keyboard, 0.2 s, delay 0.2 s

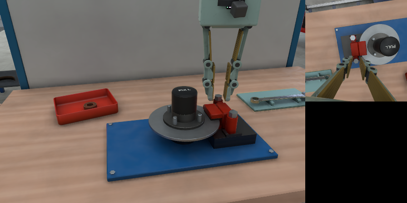R 161 260 585, 0 100 0, -99 0 11, 28. Camera 372, -1 44 90, 100 3 0

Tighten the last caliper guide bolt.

> q18 x1
